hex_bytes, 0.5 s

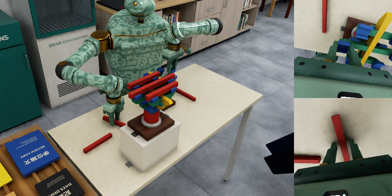R -131 822 977, 0 100 1, 48 -1 88, 34. L 150 652 1199, 0 100 1, -73 1 -68, 29. Base. Camera 1642, 2 57 82, 100 -3 0

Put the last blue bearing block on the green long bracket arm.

80380482E800800800AFE80680B8318027FE81CFD5800800800
